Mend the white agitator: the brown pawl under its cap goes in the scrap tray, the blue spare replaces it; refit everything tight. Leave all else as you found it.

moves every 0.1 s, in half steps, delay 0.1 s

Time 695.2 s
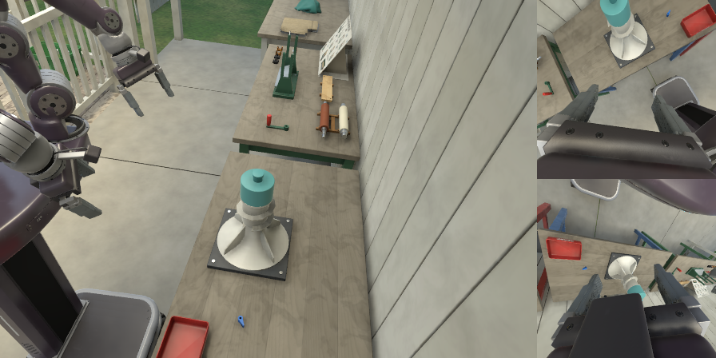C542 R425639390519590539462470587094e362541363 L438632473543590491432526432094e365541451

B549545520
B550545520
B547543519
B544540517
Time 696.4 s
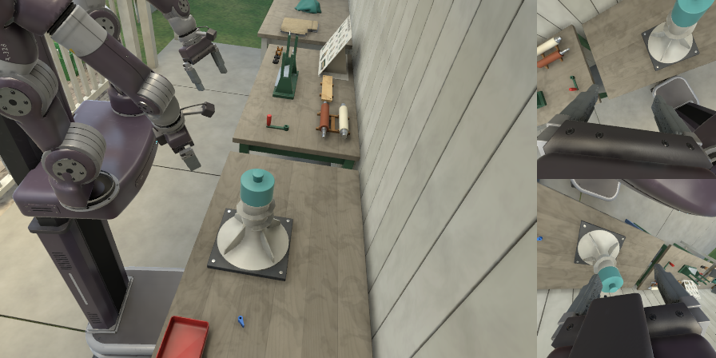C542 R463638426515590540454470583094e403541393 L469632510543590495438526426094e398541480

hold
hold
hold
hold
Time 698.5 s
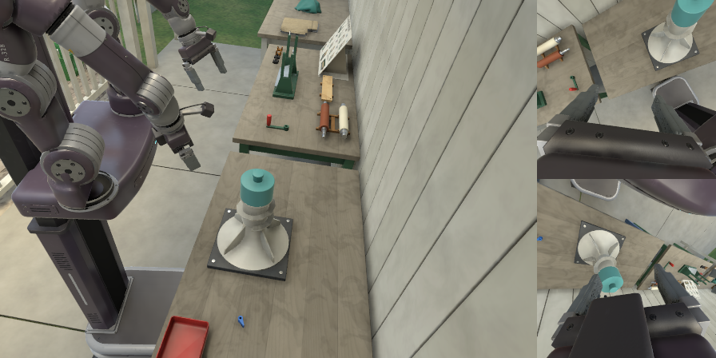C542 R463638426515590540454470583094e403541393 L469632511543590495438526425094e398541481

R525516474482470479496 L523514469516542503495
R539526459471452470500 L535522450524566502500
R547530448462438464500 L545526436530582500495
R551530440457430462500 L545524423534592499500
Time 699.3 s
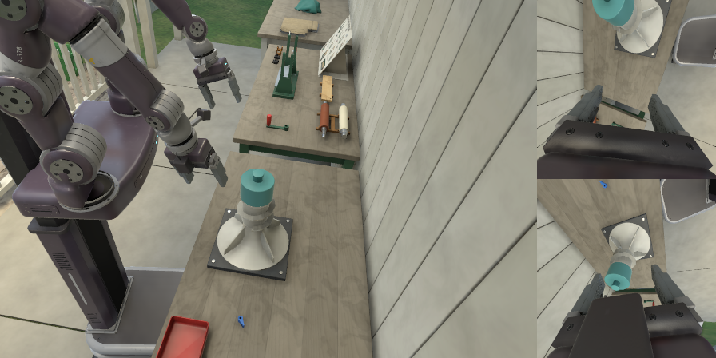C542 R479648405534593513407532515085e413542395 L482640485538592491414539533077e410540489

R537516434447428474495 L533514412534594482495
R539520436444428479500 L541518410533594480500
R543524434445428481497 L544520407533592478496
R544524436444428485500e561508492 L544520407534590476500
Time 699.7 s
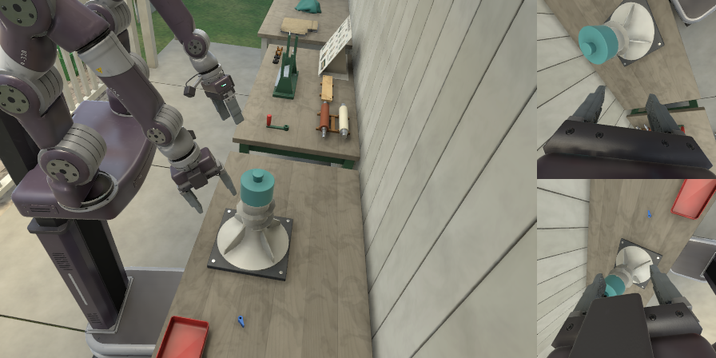C542 R487652393546589499422540453077e420544394 L490644468543589486461532586068e420542486

R541522435445432487500e561510487 L544518407531584474495
R538520434444434490500e560516483 L543518403531584472500
R537522436444436492496e559520480 L542520401530582471500e558520454
R535516448451446494500e548518479 L536514414524568473500e551518457
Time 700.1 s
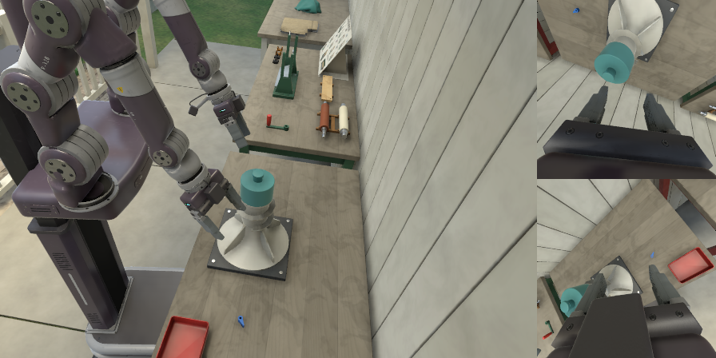C542 R496657380555583490458518411073e433547391 L500649449549584478522512597063e433545479

R526512459460458495500e538516482 L527512431517552477500e537516466
R515506476475474496500 L513506459510530486500e521512480
L500500483504514492497e507506491
L497496497e501500497
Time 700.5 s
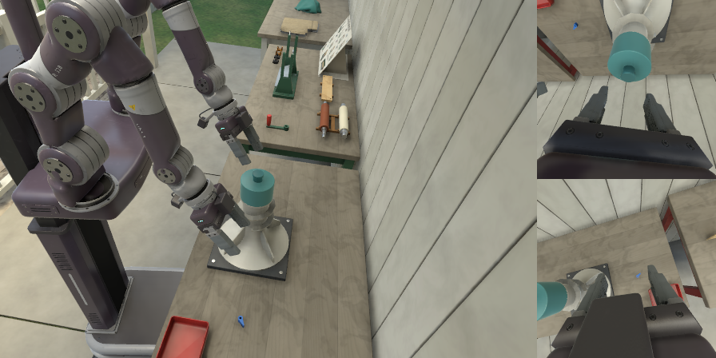C542 R500659374560579487478501402073e438549388 L504650440552581473546500589061e438548474

Le500502500
hold
hold
hold
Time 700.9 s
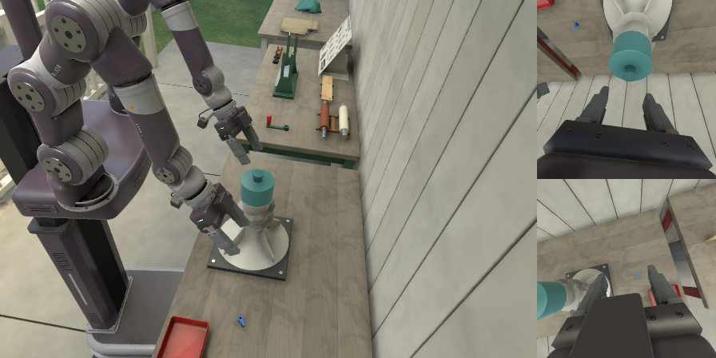C542 R500659374560579487478501402073e438549388 L504650440552581473547500588060e438548474

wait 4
R496498501 L497498503
hold
hold
R497498503 L502514499
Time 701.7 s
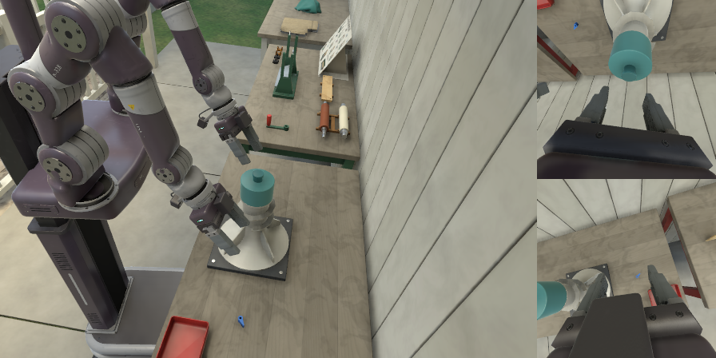C542 R500659374560579487478501403073e438549388 L504650440552581473546500589060e438548474

L508532497500498500500
L513544495
R500498500 L515548495
L516542492
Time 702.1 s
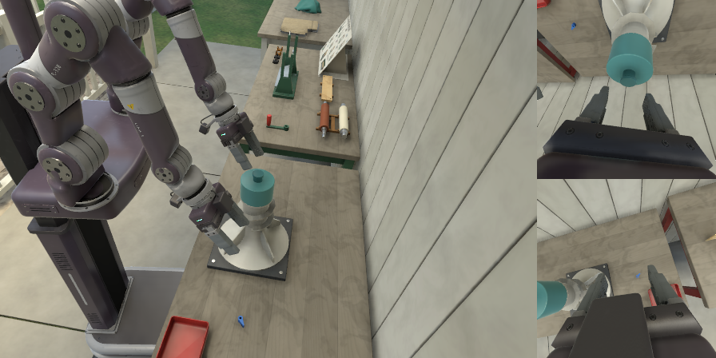C542 R500659375560579487478501403073e438549388 L506657439552581473546500589060e445552470

L516538492
L516536492
L514532493
L508518497
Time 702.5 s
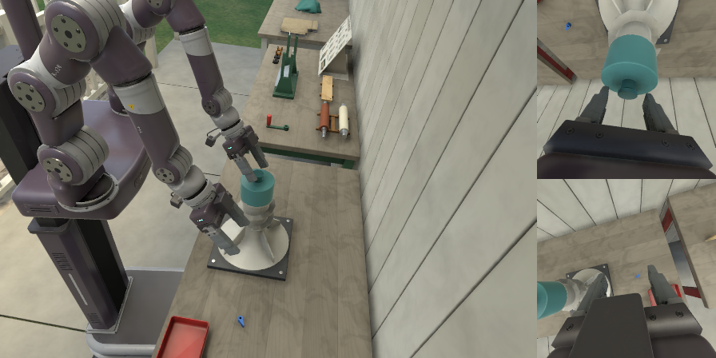C542 R500659374560579487478501403073e438549388 L510666437552581473546500589060e453559467

L500506500
hold
L496498501500500500460
hold
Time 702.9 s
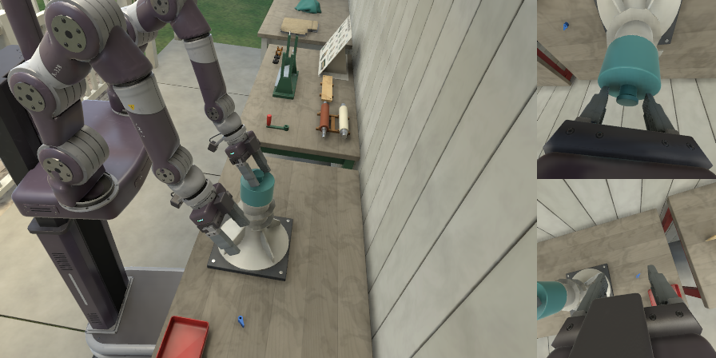C542 R500659374560579487478501403073e438549388 L511668437552581473546500589060e453559466

hold
hold
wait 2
L498492501
L498486501
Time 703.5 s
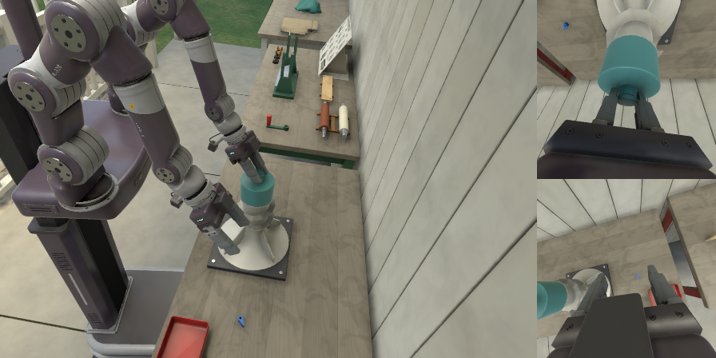C542 R500659375560579487478501402073e438549388 L511668437552581474545500589032e453559466

L497478499
L497466499
L497440499
L492436503
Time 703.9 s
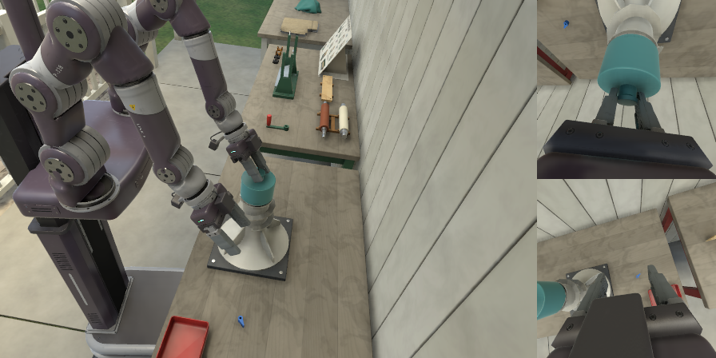C542 R500659374560579487478501403073e437549388 L511663436552581473546500589032e449555468

L499426503
L502428506
L509442531500492500500
L513462561500484500500
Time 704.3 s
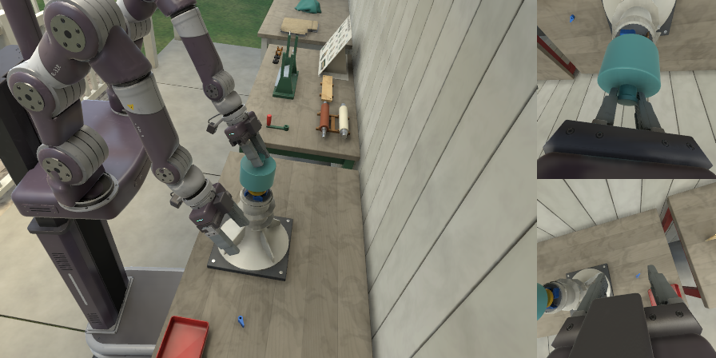C542 R500659374560579487478501402073e438549388 L511649437553581473545500589032e441549474

L521486598500476500500
L527510626500468500500
L529532638500464500500
L529548638502466499500
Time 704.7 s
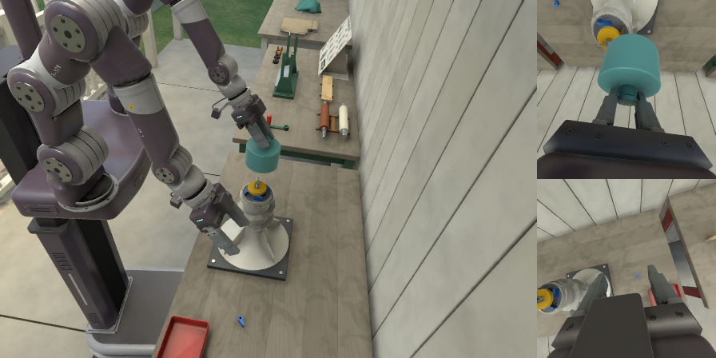C542 R500659374560579487478501402073e438549388 L516647457556581483528500596032e442548480

L526564631502468499500
L524578623502468499500
L521590609502472499500
Re498500501 L517602598500474500500e589566537
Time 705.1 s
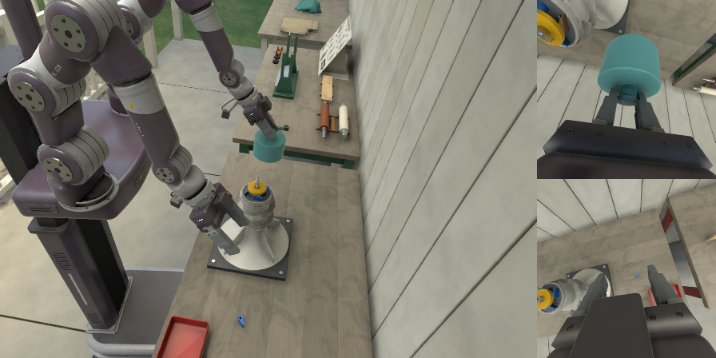C542 R500659375560579487478501402073e438549388 L522661482559581496506500600032e455557487

L512612583500478500500e589582537
L509618569502482499500e581592533
Re503500501 L504624556502486499500e576606531
L502626544501490497500e569612529
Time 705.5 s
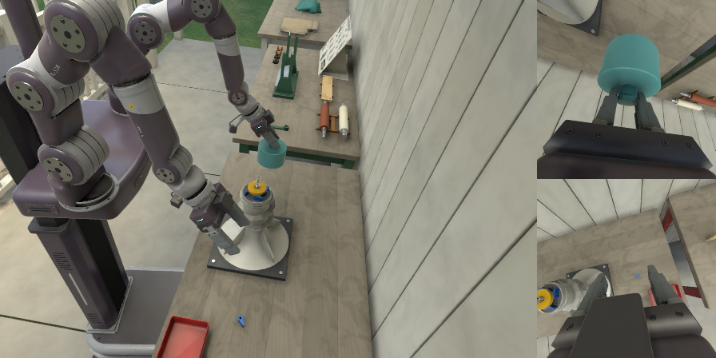C542 R500659375560579487478501402073e437549388 L525685498558581505492500600032e472575495

L500632532499492498500e564622525
L497632522500494500500
L496620514
L494602506
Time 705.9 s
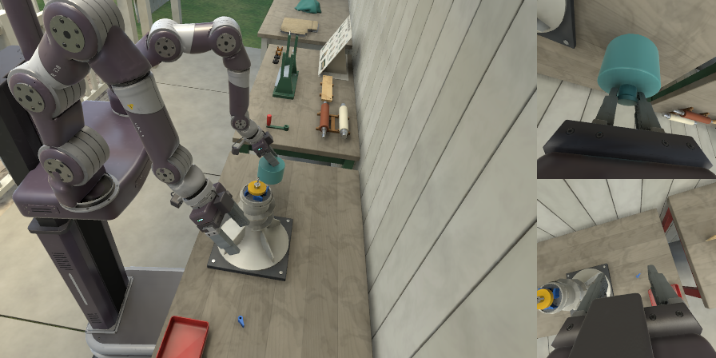C542 R500659375560579487478501402073e437550389 L527711504558581508487500599032e483599499

L494576500
L493548498
L496522499
L496508499
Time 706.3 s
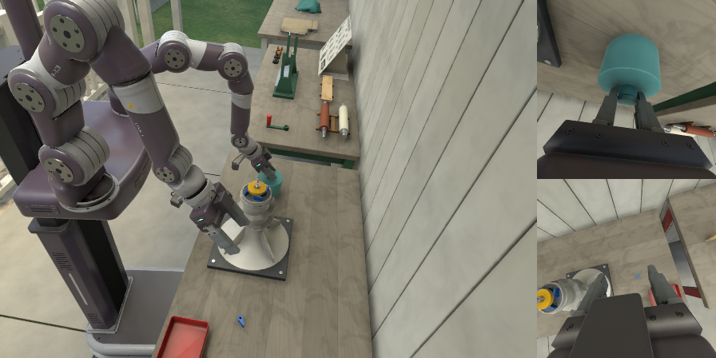C542 R500659375560579487478501402073e437550389 L526726505558581508487500599032e485611499

hold
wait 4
L499498498
hold
hold
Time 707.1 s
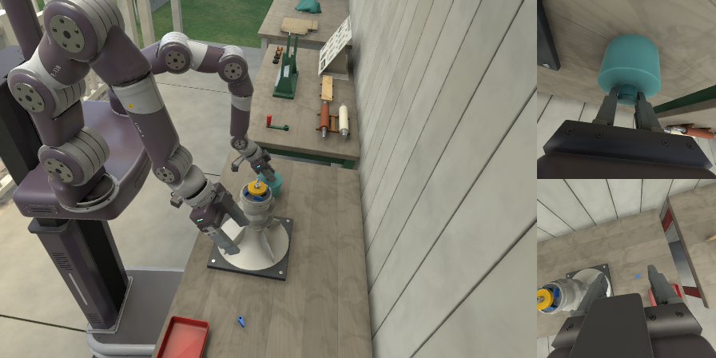C542 R500659375560579487478501403073e437550389 L526726504558581508487500599032e485611499

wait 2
L500498500
L500502500
L500506500
L500508500
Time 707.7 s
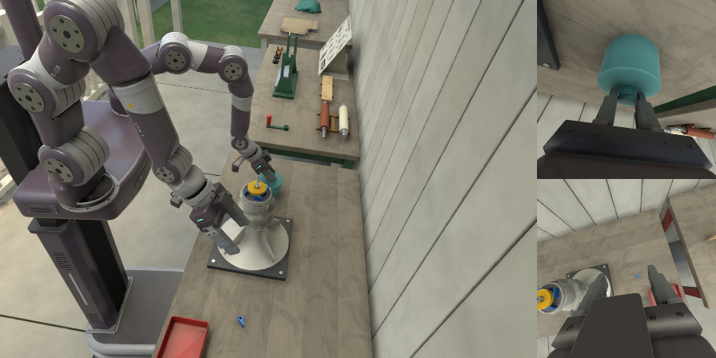C542 R500659375560579487478501403073e437550389 L526727504558581508487500599032e485612499

L500508500
L498498501
hold
hold
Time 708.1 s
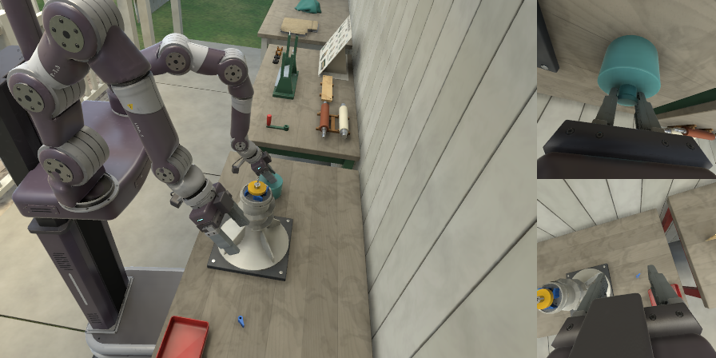C542 R500659375560579487478501403073e437550389 L527728504558581508487500599032e485613499

hold
hold
L497496499
L497496499500500500529
hold
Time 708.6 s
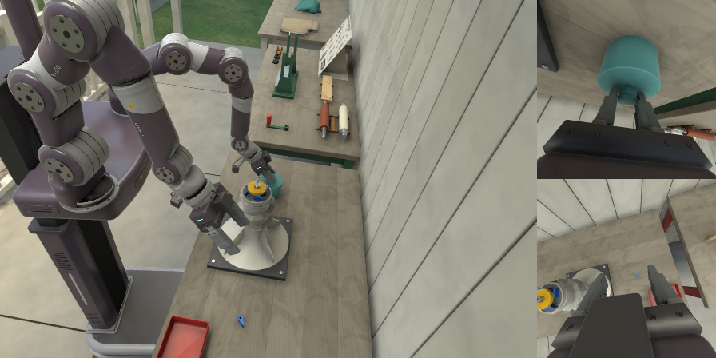C542 R500659375560579487478501403073e437550389 L527727504558581508487500599032e485612499

hold
hold
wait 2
L498470501
L500438500504504499500
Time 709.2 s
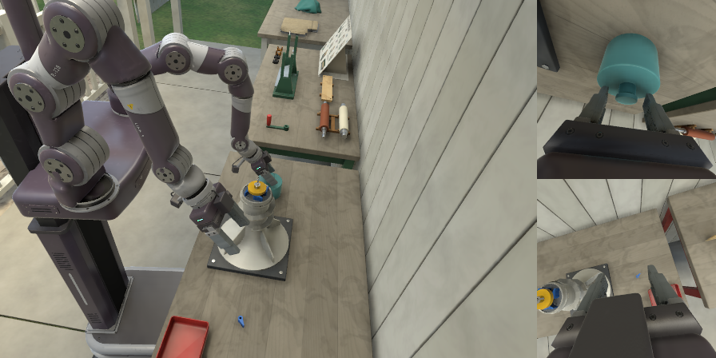C542 R500659375560579487478500403073e437550389 L527725504558581508487500599061e485610499

L498408494522530501500
L495396487542560505500
L495398479556582508500
L495408472562592508500
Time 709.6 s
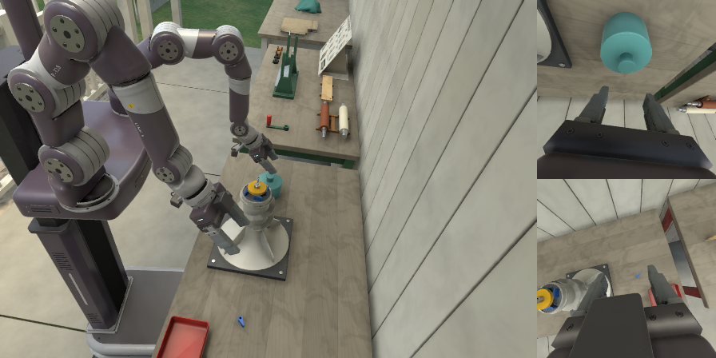C542 R500659375560579487478500403073e437550389 L526706502559581507523475594061e481591497

L493420467564594507500
L493428462563596506500
L491434456563596504500
L490440453562596502497
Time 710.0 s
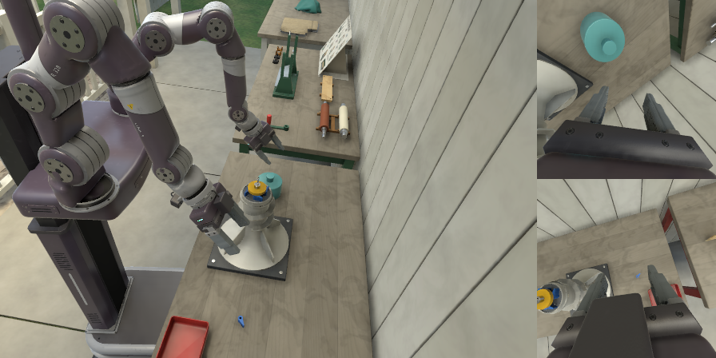C542 R500659375560579487478500403073e437550389 L525690494559581503574445539061e474577492

L489444451562596502500
L488448447562598502500
L484450442559598505500
L483452438557600512496
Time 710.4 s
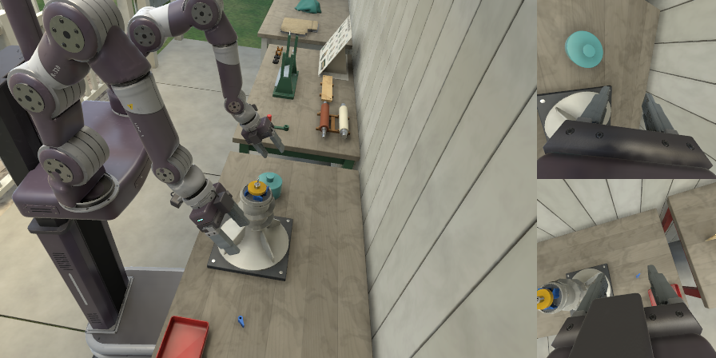C542 R500659375560579487478500403073e437550389 L522680483558582498574447459058e466567486

L481454433553600518500
L478458425548598523497
L472458412538594531500
L467456397531584540500
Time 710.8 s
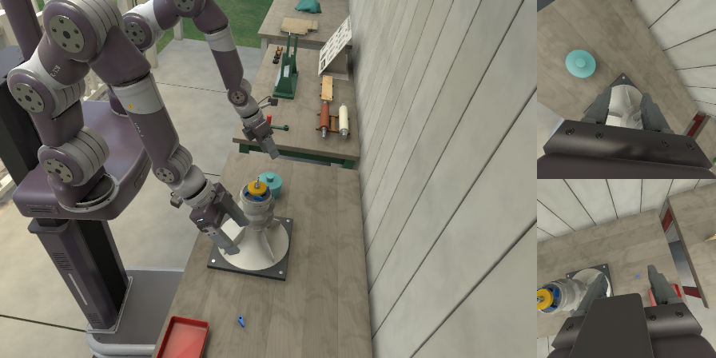C542 R500659375560579487478500403073e437550389 L518671468540592492530479407051e459559480

L463458380525564547500
L458464373519546548500
L461482389514532542500
L469500411510524528500
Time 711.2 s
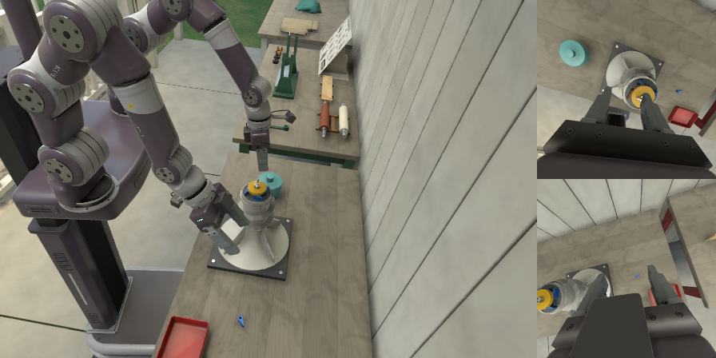C542 R500659374560579487478501403073e437550389 L510664444507600498496499400051e459561467

L483514451503512516500
L492520484
hold
L499504503
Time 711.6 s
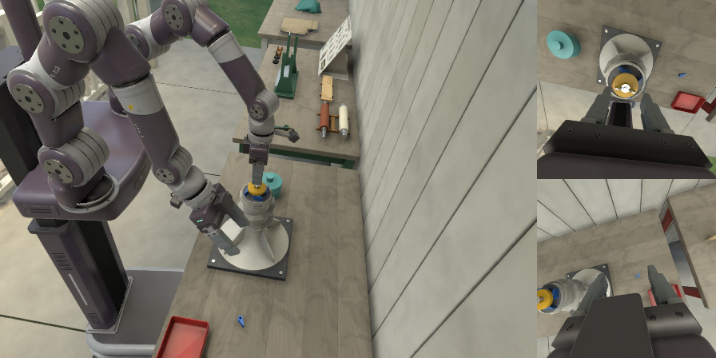C542 R500659374560579487478501403073e437550389 L508667437500600500490500400051e462565462

hold
L498500501500500500500
L499500503500496500500
L499502503500476500500
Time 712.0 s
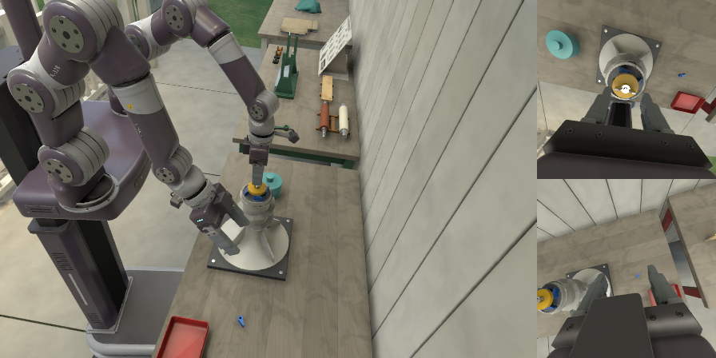C542 R500659374560579487478501403073e437550389 L508667437500600500491500400051e462566462

L497506503500448500500
L497510503500420500500
L497512503500400500500
L498512501500388500500
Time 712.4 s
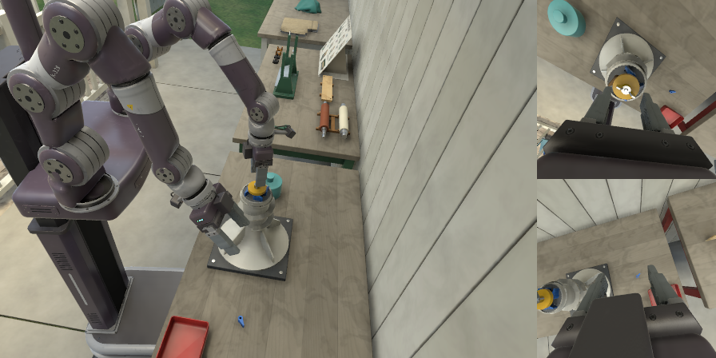C542 R500659374560579487478501403073e437550389 L508670438500600500542500409051e463567462

L498512501499388498500
L499512503499402498500
L497512503500422500500
L499522503500456500500
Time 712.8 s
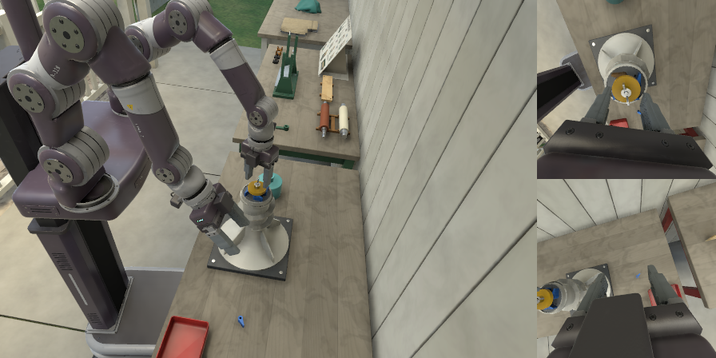C542 R500659374560579487478501403073e437550389 L508672438500600500591500458051e464568461

L498530501500484500460
L498524501500498500460
L498508501500500500460
L499500503
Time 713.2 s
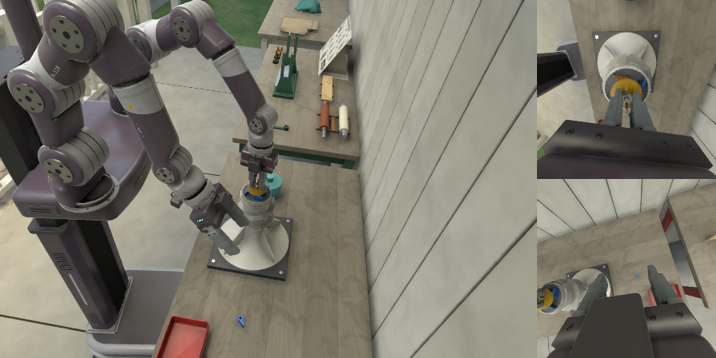C542 R500659374560579487478501403073e437550389 L508677438500600500594501465017e465571460

hold
hold
L499500503499452498500
L499500503499404498500
L499500503500382500500
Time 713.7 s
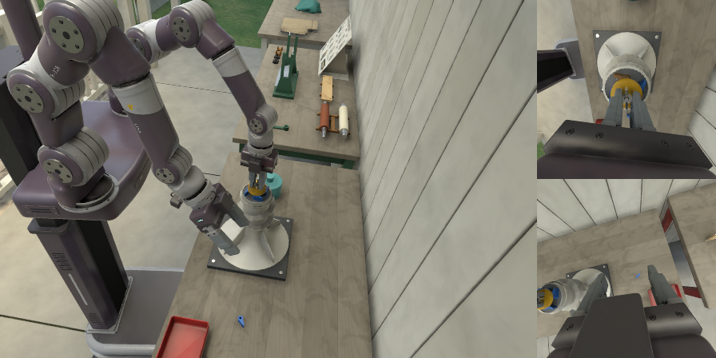C542 R500659374560579487478501403073e437550388 L508677438500600500599500487017e465571460

L499500503500378500500
L498500501500378500500
L498500501500378500500
L498500501500378500500
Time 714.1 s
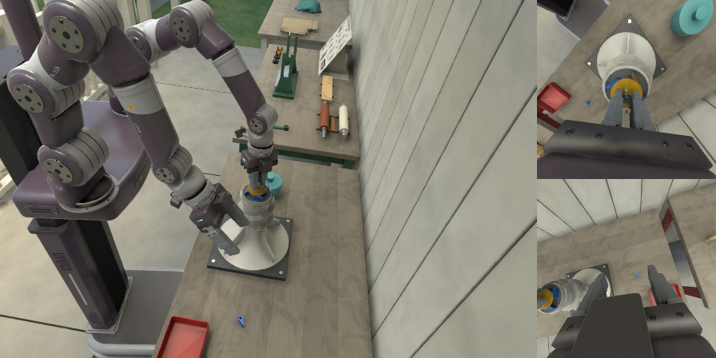C542 R500659374560579487478501403073e437550388 L508677438500600500574500567017e465571460

L498500501500378500500
L498500501499378498500
L498500501499378498500
L498500501500380500500
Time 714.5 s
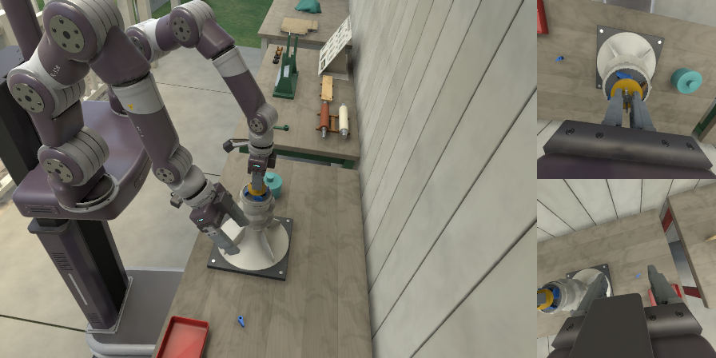C542 R500659374560579487478501402073e437550389 L508677438500600500496500600017e465571460

L498500501500378500500
L498500501500378500500
L498500501499378498500
L497500499499378498500
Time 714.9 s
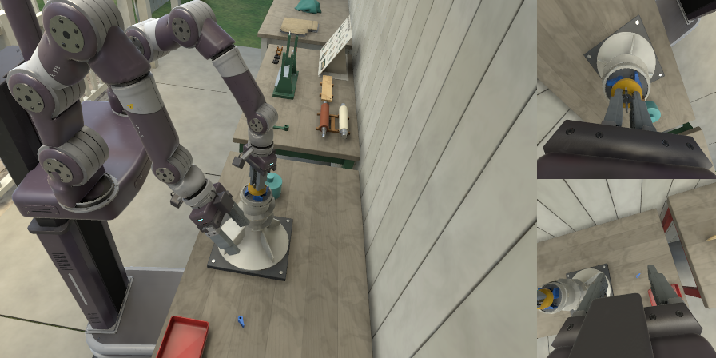C542 R500659375560579487478501403073e437550389 L508677438500600500421500562017e465571460

L497500499499378498500
L497500499499380498500
L497500499499378498500
L497500499499378498500
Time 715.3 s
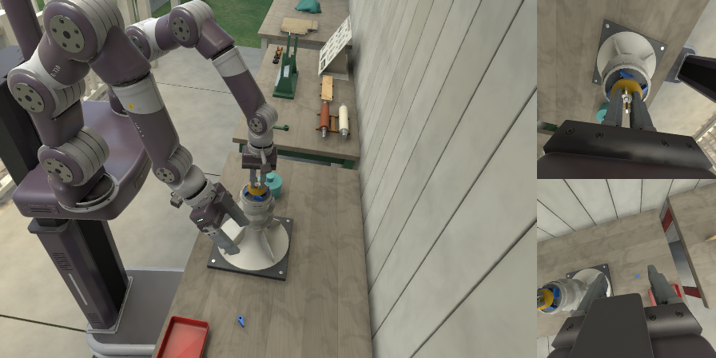C542 R500659375560579487478501402073e437550389 L508677438500600501402500479017e465571460

Re498500501 L500500500499386498500e506496498
L500500500499424498500
hold
hold
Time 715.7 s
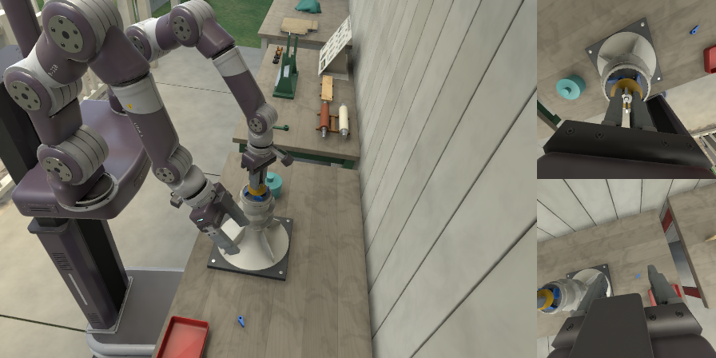C542 R500659374560579487478501403073e437550389 L508677438500600500435500424017e466570460

L500500500500500500500
hold
hold
L498498501
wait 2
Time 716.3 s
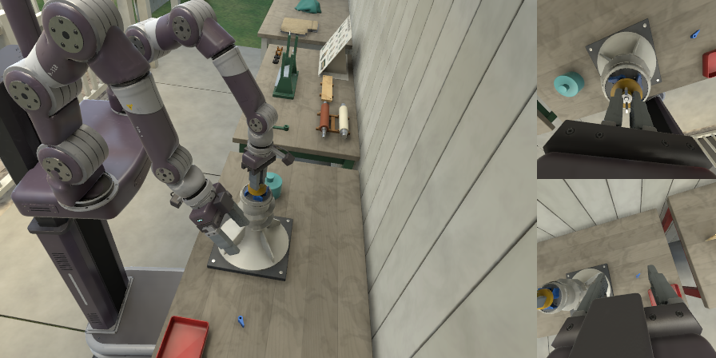C542 R500659374560579487478501403073e437550389 L508677438500600500435500424017e465570460

hold
L498498501500500500534
hold
hold
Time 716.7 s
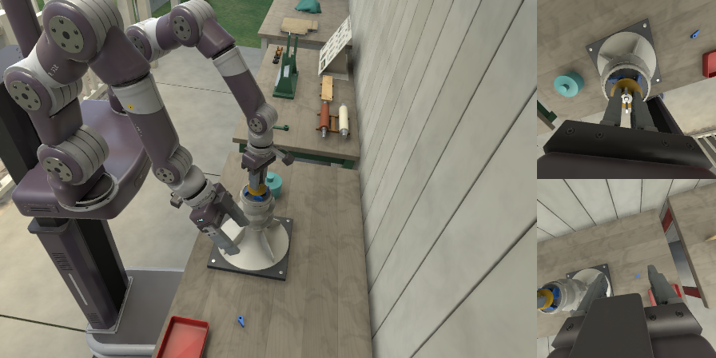C542 R500659374560579487478501403073e436550389 L508677438499600500436500424049e465570460

hold
L499498503500504500500
L499500503499540498500
L498500501499588498500
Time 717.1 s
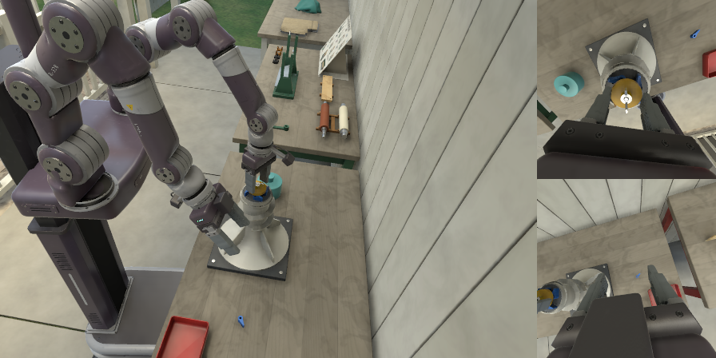C542 R500659374560579487478501403073e436550389 L508676438500600501433500426051e465570460

L498498501500616500500
L498498501500624500500
L498498501500624500500
L498498501500624500500
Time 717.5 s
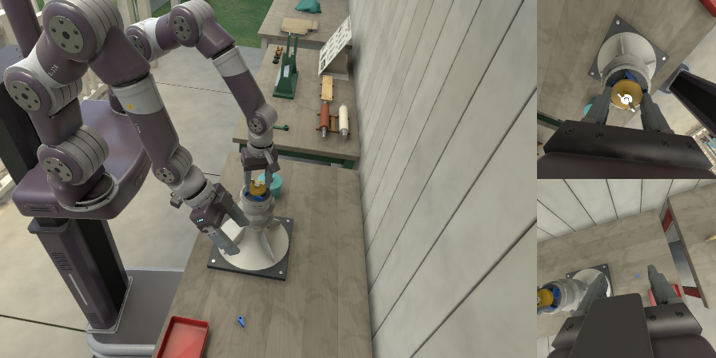C542 R500659374560579487478501403073e436550389 L508677438500600500400500499051e465570460

L499498503501624502500
L497500503501626502500
L497500503500624500500
L498498501500624500500
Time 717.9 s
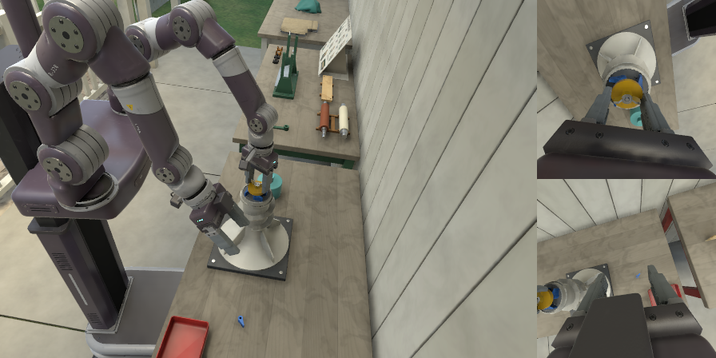C542 R500659374560579487478501403073e436550389 L508677438500600500437500578051e465570460

L498498501500624500500
L498498501500624500500
L499498503500622500500
L497498503500624500500
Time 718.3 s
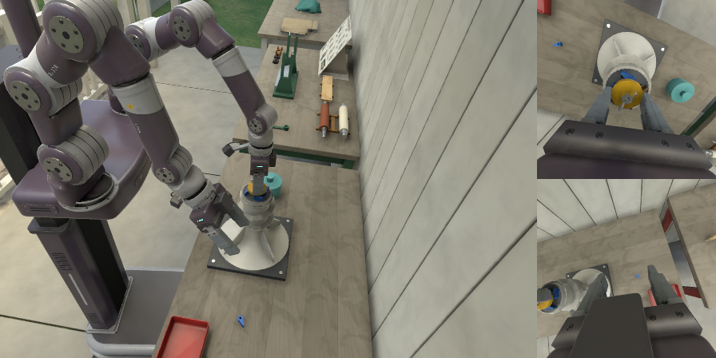C542 R500659374560579487478501403073e436550389 L508677438500600500521500598051e465570460

L497498503500624500500
L498498501500624500500
L498498501500624500500
L498500501500624500500
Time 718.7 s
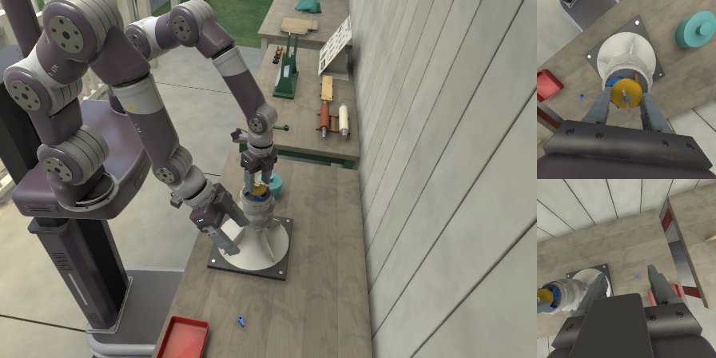C542 R500659374560579487478501403073e436550389 L508677438500600500589500545051e465570460

L499498503500624500500
L499498503502624499500
L498498501500626500500
L498498501500624500500
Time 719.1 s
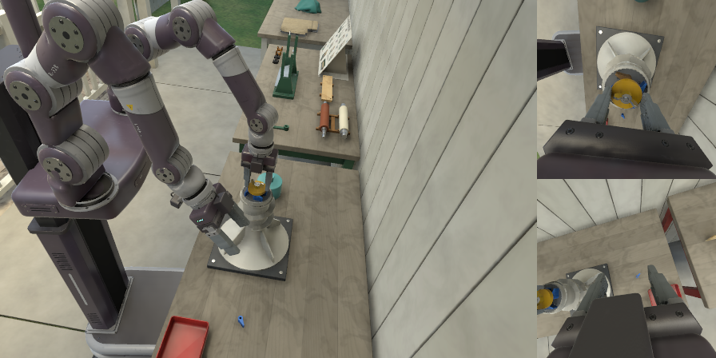C542 R500659374560579487478501403073e436550389 L508677438500600500591500458051e465571460

L497498503500624500500
L497498503499624498500
L498498501500624500500
L498498501500620500460
